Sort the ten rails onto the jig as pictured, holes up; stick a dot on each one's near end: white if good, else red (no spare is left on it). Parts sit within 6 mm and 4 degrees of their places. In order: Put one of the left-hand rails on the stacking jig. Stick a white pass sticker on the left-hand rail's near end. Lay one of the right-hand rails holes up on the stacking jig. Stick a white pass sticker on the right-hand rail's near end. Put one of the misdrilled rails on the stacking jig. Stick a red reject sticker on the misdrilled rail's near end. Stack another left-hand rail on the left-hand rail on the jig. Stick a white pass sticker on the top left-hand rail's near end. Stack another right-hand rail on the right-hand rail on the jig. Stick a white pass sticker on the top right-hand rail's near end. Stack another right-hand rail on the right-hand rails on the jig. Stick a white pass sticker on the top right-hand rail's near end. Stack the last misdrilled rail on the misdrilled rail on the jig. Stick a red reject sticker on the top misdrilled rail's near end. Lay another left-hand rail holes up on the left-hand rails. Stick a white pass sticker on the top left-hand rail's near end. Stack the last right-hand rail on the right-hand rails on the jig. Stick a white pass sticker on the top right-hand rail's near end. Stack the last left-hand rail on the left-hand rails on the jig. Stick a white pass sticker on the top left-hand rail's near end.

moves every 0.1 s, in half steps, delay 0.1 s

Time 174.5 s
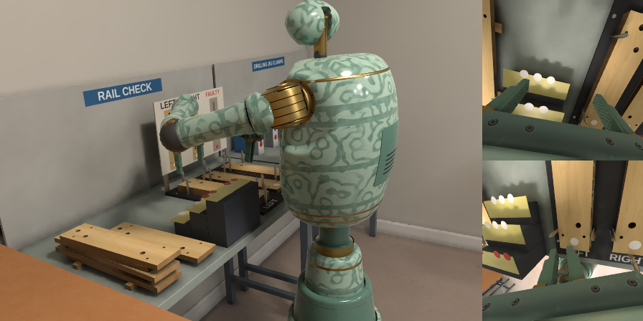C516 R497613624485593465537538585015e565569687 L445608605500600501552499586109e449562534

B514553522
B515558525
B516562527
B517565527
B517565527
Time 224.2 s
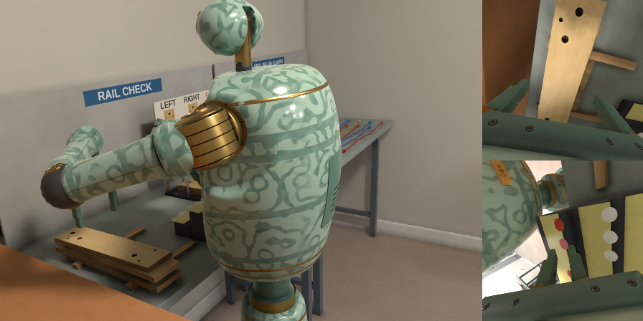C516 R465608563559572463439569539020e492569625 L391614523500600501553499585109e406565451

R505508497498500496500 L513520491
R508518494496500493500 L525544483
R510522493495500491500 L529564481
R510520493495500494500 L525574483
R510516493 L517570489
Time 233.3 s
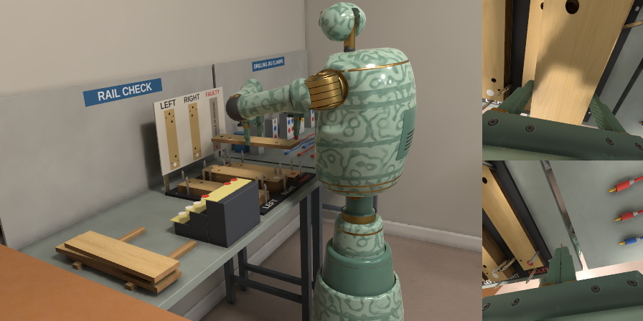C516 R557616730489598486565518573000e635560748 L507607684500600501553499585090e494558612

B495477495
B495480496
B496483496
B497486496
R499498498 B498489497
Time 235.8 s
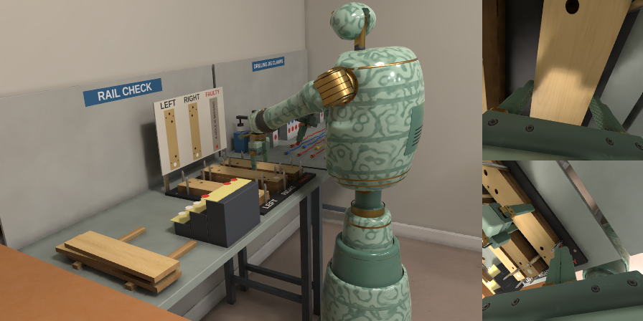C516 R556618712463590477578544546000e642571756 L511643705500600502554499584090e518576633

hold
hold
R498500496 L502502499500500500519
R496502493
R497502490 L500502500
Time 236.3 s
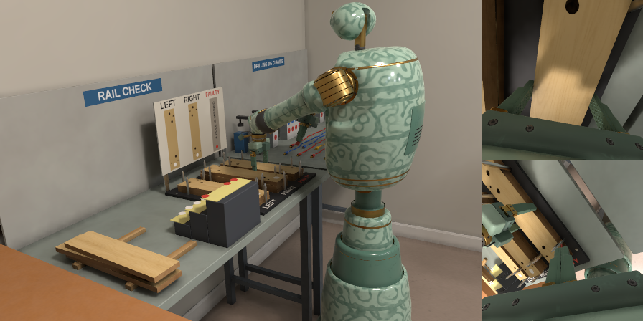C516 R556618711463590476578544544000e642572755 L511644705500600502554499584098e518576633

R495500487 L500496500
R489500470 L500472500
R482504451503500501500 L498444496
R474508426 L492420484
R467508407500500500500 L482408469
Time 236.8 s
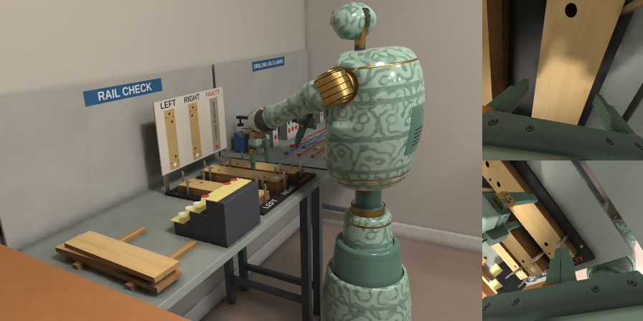C516 R553619704462590477578544545000e636576754 L511638705500600502554499584109e516574632

R464512406 L465410444
R467520416 L451422420
R475540437 L445432413
R481558458 L450440418
R487558475 L462452434
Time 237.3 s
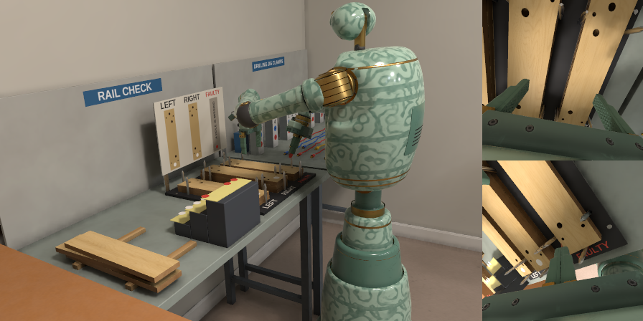C516 R544625682463590477578544545000e616588745 L501616689499600502554498584109e500565615

R492548488 L472466454
R496526497 L486482476
hold
R501500502
hold
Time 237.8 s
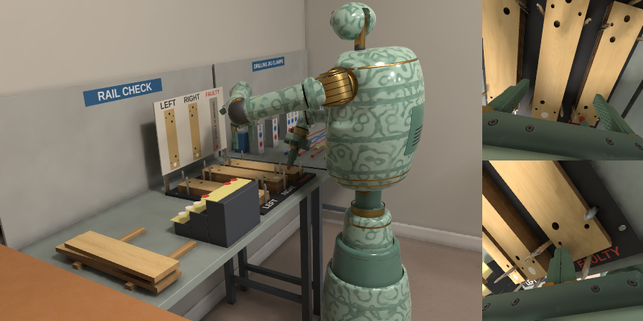C516 R542635679462590477578544545000e616593740 L495608678500600502554499584109e495560605

R500500500500500500512
hold
hold
hold
hold
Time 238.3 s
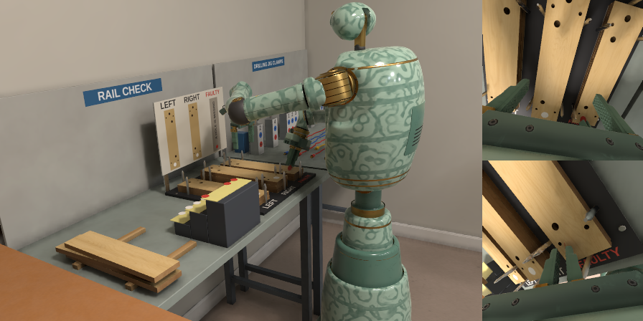C516 R542635679462590477578544545012e616593740 L495608678500600501554499584109e495560605

R506504504
R513508507502500499500
R517512507504500494500
R515512508508500485500
R513512507513500478500
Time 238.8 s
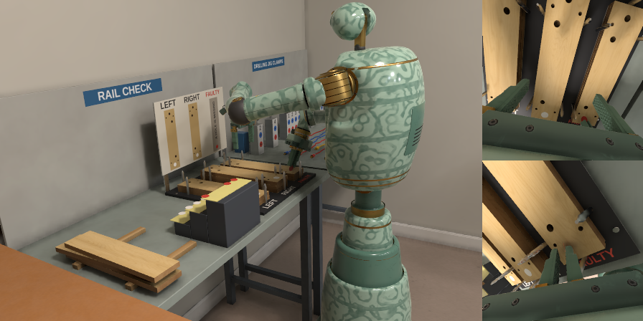C516 R544637680464591478579542545012e617593740 L495608678500600501554499584109e495560605

R509512504517500471500
R506510504518500469500
R506508504518500469500
R506506504518500473500
R508506503515500477500
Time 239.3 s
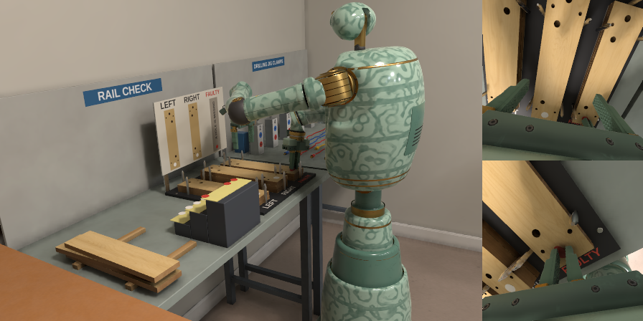C516 R547640682489599492586514550012e603590738 L495608678500600501554499584109e495560605

R507508501511500481500
R503510501507500487500
R503510501
R503508501501500497500
R503508501
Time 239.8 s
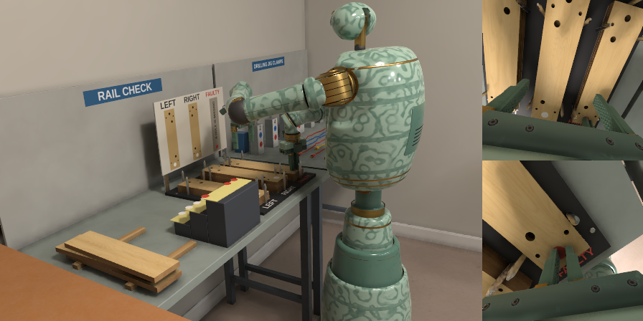C516 R547641682503600502586497550012e595586735 L495608678500600501554499584109e495560605

hold
R503508501500500500504
R503506501
R503504501
R505500502
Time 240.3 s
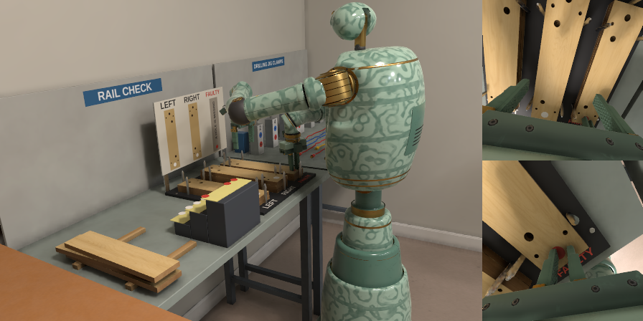C516 R548641682503600502586496550016e594586735 L495608678500600501554499584109e495560605

R505494502
R505494502
R505498502
R504508500
R503514501
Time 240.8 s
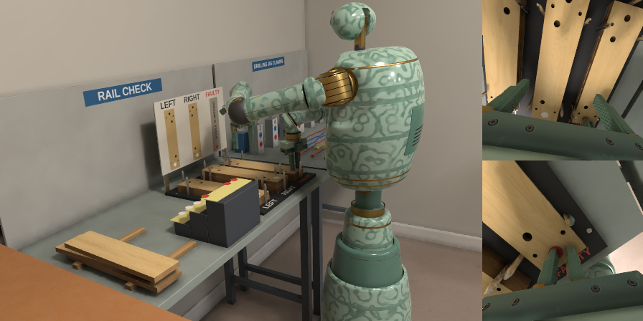C516 R549641683504600502586496550016e595585736 L495608678500600501554499584109e495560605

hold
hold
hold
R500490500497498504500
R499466498494494510500e511496512
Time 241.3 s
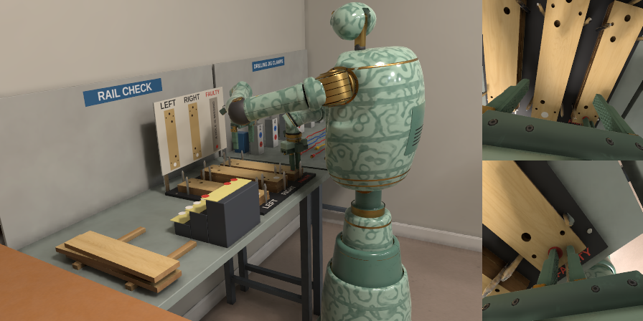C516 R549641683503600501586497550016e596586736 L495608678500600501554499584109e495560605

R497438499491492513500e515484521
R496422500488488517500
R494424510486478521500
R496438522485468519500
R497450533484458517500 L500500500
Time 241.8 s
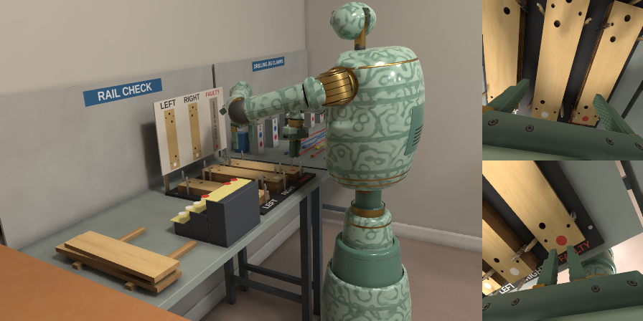C516 R548626683489599491579514559016e601581742 L495608678500600501554499584109e495560605

R497456539483454515500
R497464538484456513500e548498520
R498470532485460510500e537500515
R499476525488468508500e526498512
R500482518492478506500
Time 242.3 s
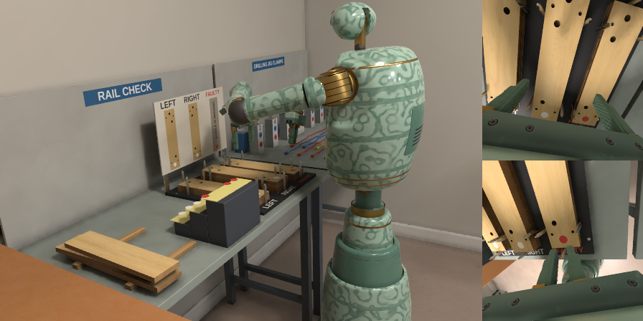C516 R547615693484594471548534581016e614580749 L495609678500600501554499584109e495560605

R500492509496490502500
hold
hold
R502500499500500500500
hold
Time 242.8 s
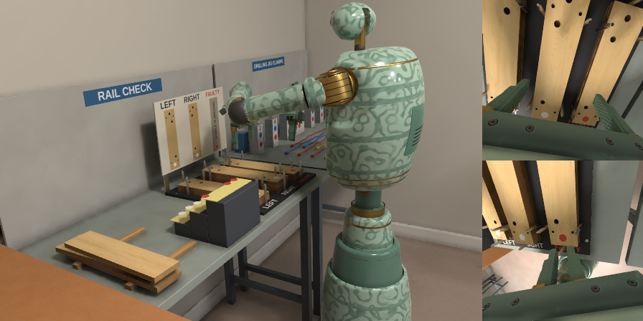C516 R547612695485593465539538584016e616579750 L495609678500600501554499584109e495560605

B500502500
B500509500
B500520500
B500530500
B499539500
R498498496 B499546500
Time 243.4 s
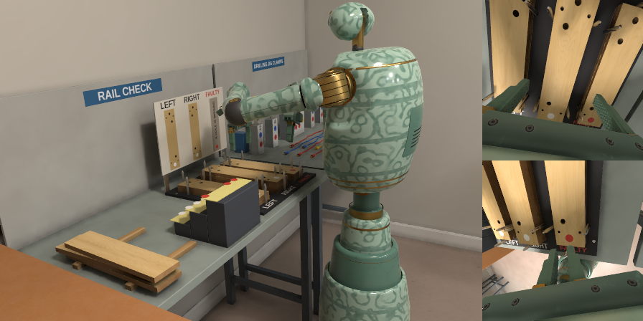C516 R543612689485592465539538584016e612579744 L491608672500600501554499584109e491560599

B500550500
B500554500
B499556500
B499555500
B500552500
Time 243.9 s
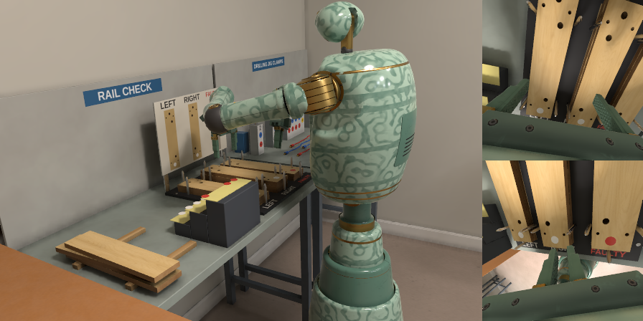C516 R527612665485593465539538584016e596579720 L475609648500600501554499584109e475560575

B500547500
B499541500
B499533500
B500524500
B500514500
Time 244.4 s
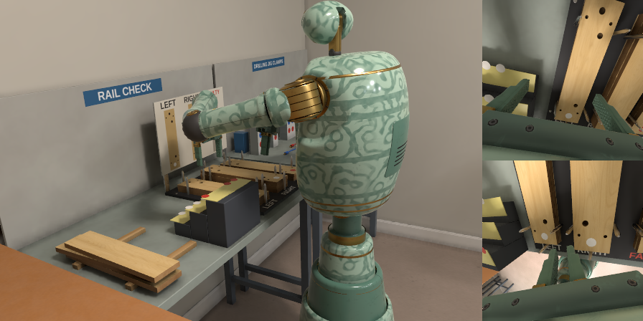C516 R514612644485593466539538584016e583579699 L462609627500600502554499584109e462560554

hold
hold
hold
hold
hold
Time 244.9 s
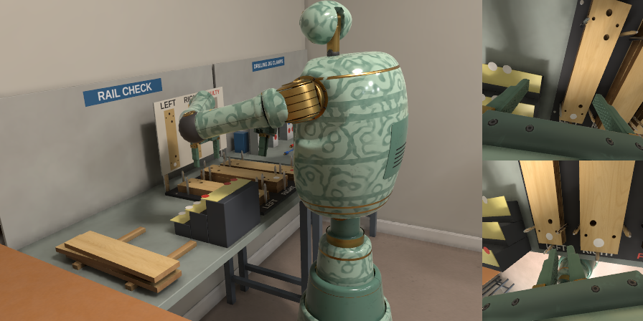C516 R513612642485593465539538584016e581579697 L461608625500600501554499584109e460560552

L488500477
L476500456
L461500432
L452502414
L447502404500502500500
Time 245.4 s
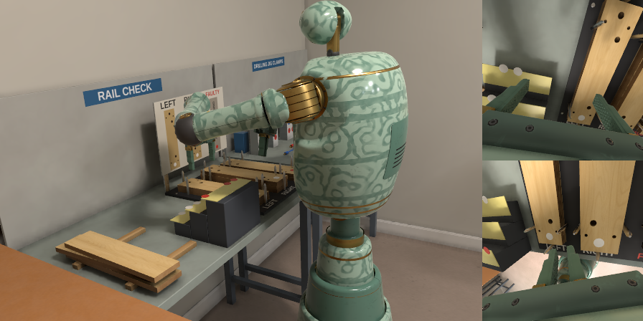C516 R512612642485593465539538584016e581579696 L455609616500600502554499584109e458560543

L443502401
L443502401e504506415
L443502401
L442504399
L442504399
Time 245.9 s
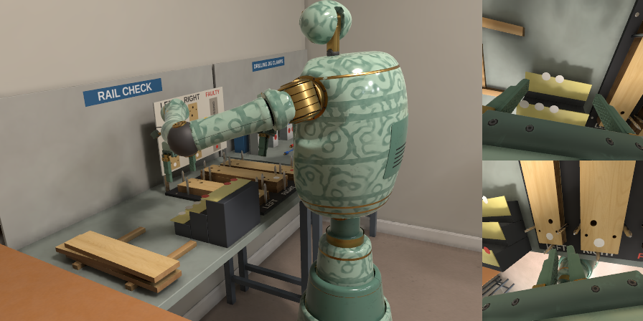C516 R512612642485593465539538584016e581579696 L439609590500600502555498583109e458561518

L442502399500502500500
L443502401
L443502401
L442502399498500501500
L442502399
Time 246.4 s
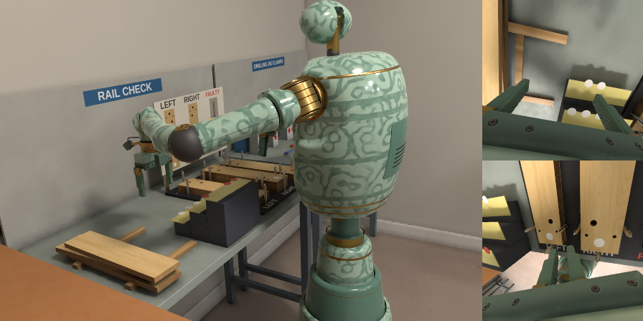C516 R512612642485593465539538584016e581579696 L423611562500600503556498583109e462559500

L443502401498502501500
L443502401
L444502403
L446502406
L451502415
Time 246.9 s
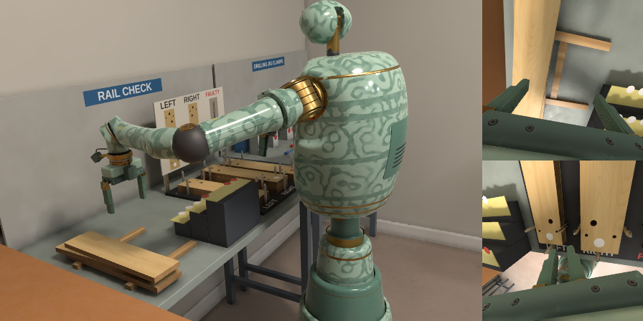C516 R512612642485593465539538584016e581579696 L407611535500600502557498582109e466557491

L461502432
L472500454
L487498478
hold
hold
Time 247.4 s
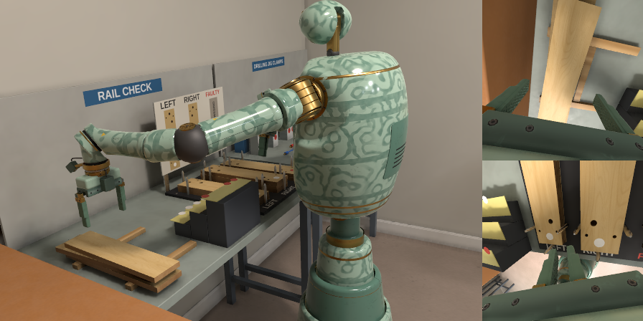C516 R512612642485593465539538584016e581579696 L397612519499600502557499582109e466557492

hold
hold
hold
L500500500
hold
L501500502
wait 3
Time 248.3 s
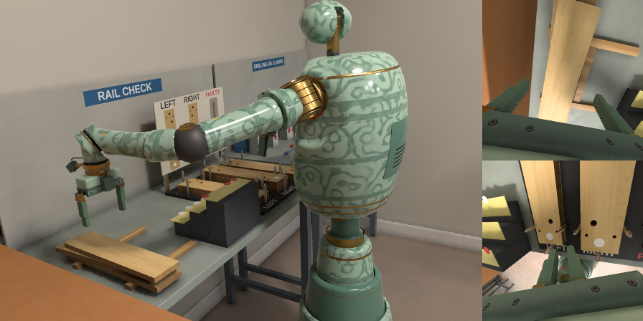C516 R512612642485593465539538584016e581579696 L397612519499600502557499582109e466557492

L505520497
L508542494
L512562489
L514574488
L512576492
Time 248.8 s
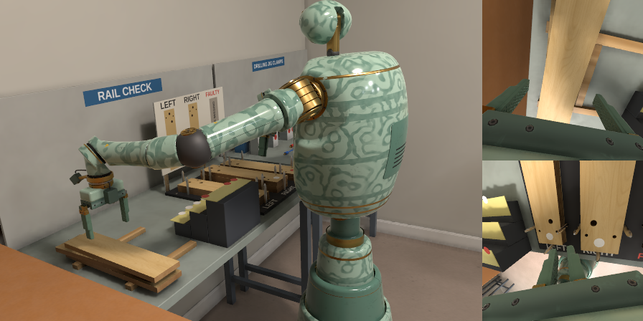C516 R512612642485593465539538584016e581579696 L399623518499600502557499582109e467560491

L509568495
L505556497
L502542499
L500526500
L500514500
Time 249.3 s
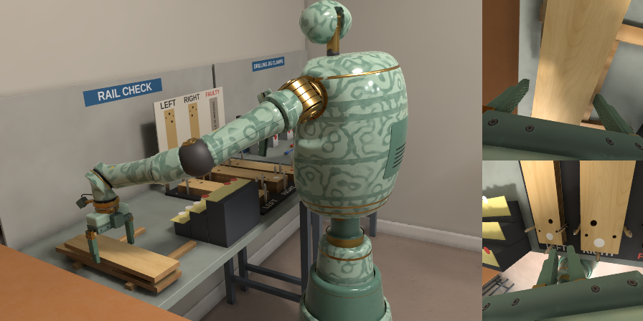C516 R512612642485593465539538584016e581579696 L400639517499600502557499582109e468566493

hold
hold
L500498500500500500460
L502498499500500500460
L502498499500500500460
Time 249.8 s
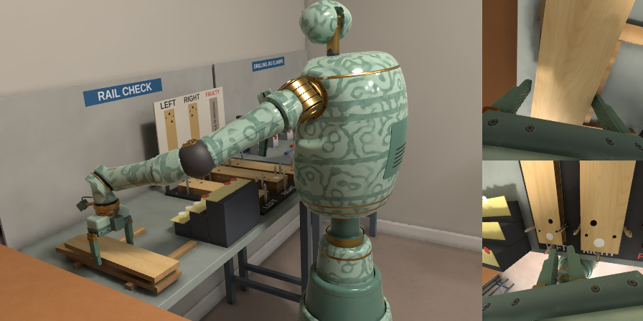C516 R512612642485593465539538584016e581579696 L400640517499600502557499582090e468567494

L500498500500500500490
L500498500500500500490
L500498500500500500490
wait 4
R503496510500502500540 L502476499
R506492521498504501540 L502450499
R510488533498504501540 L500426500
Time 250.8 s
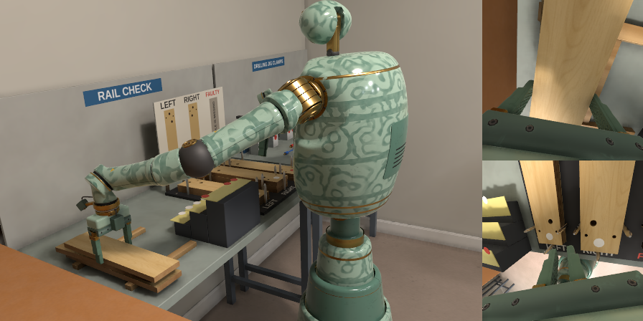C516 R512612643485593465539538584027e582579697 L400638517499600502557499582090e468567493

R511486539498504501540 L503410501
R511482548498506501540 L504396504
R512480555498508501514 L508394512503502496500
R515478560496510502500 L522412529510500493500
R515478562495510503500 L536438549517500489500
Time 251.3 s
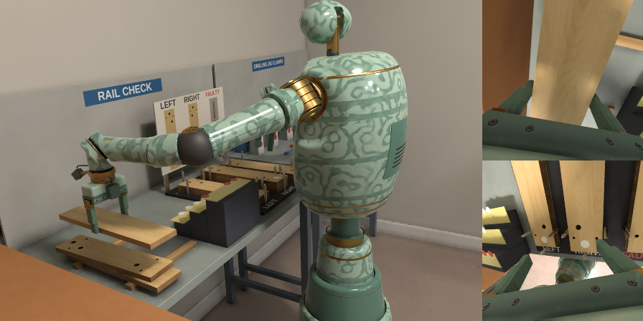C516 R515608654482592465544540581110e590574701 L401614518500600502557498582090e468557488

R518478554492508506500 L554460576525500483500
R518478545490506507500e546492506 L566474596531500478500
R516480532487506509500 L576480607535500476500
R515482517481504512500 L580480614537500475500
R517480503476502514500 L581478616537500475500
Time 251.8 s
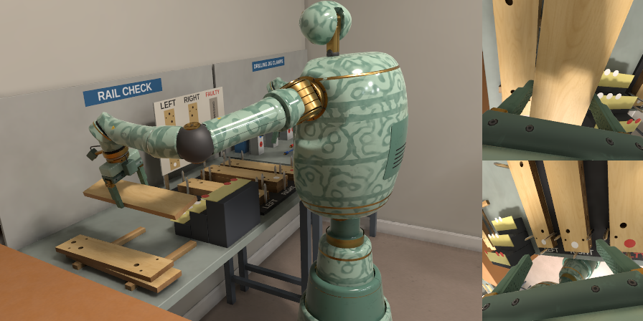C516 R519602667474587458547549573110e603570703 L416604539516595525554470579090e469556486

R519482493471502517500 L583478615538500474500
R518480487468500521500 L583478615538500474500
R519478479466500522500 L580476614538500474500
R521478478463500523500 L580474614538500474500
R522478478462500526500 L579474612538500474500e496528522
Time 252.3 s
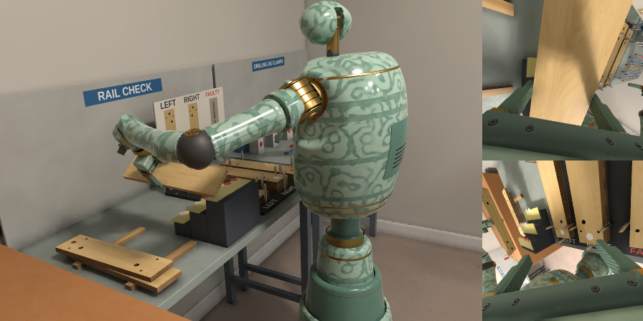C516 R524597665460567437537575555110e617570701 L438598570536575555543434562090e469560487

R522476478463500525500 L579474612537500475500
R521476480464500522500e539514480 L579472612537500475500
R519478484466500522500 L578472611538500474500
R519478484468500521500e527534473 L578472611538500474500
R518480487471500519500e521546467 L577472609538500474500
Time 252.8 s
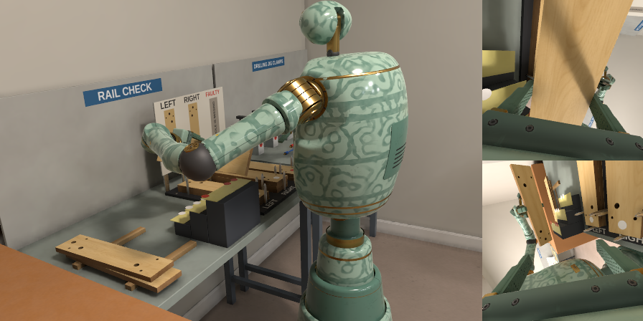C516 R529590660448531420518595526110e629572696 L459592600550543575525410535090e468571495

R517484489475500517500e515550463 L575472604537500475500
R512488489479500513500e508544467 L564474591531498478500
R511488490483498511500e503548467 L555478578527498482500
R509490491487498509500e501548466 L540484558521500485500
R508494494490500507500e498540470 L527488540514500488500
